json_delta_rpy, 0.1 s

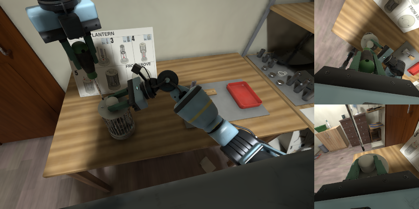R 511 74 946, 1 95 -31, 100 -2 -1, 40. L 509 96 1124, 2 1 -100, 40 -92 -1, 32. Base. Head -12 52. Camera 171 -15 1339, 60 -13 -79, -21 -98 0

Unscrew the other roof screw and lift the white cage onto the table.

{"right": {"grip": 0.01}, "left": {"position": {"x": 0.0, "y": 3.2, "z": -6.7}, "rotation": {"roll": -0.1, "pitch": -0.2, "yaw": -4.8}, "grip": 0.00}}
